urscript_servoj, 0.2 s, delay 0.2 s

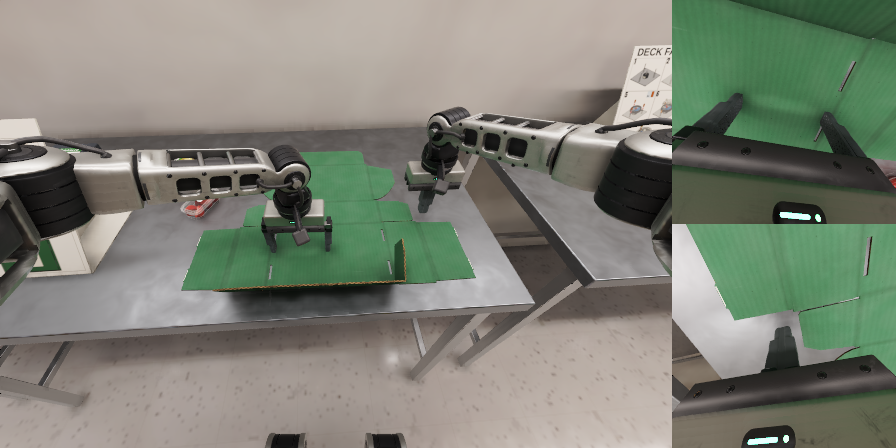R joints 81 24 -100 53 -89 75 -153, 576 -215 30, 0 -2 -100, -4 100 -2, 0. L joints 78 22 -99 84 -101 75 -115, 469 78 15, 1 0 -100, -3 100 0, 109. Torso joints 426. Base. Head 0 48. Camera 116 0 478, 67 0 -74, 0 -100 0
servoj([1.4206, 0.4269, -1.7514, 0.9239, -1.5526, 1.3053, -2.6678]) # right
rq_move(255) # right
servoj([1.3588, 0.3922, -1.7244, 1.4625, -1.7583, 1.3159, -2.0041]) # left
rq_move(2) # left
set_torso([0.426])
set_base([0.000, 0.000, 0.0000])
set_head([-0.0009, 0.8394])

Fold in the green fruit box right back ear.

servoj([1.4163, 0.4191, -1.7508, 0.9077, -1.5509, 1.3047, -2.6759]) # right
servoj([1.3361, 0.3728, -1.7482, 1.4369, -1.7711, 1.3108, -2.0101]) # left
rq_move(0) # left
set_torso([0.425])
set_base([0.000, 0.000, 0.0002])
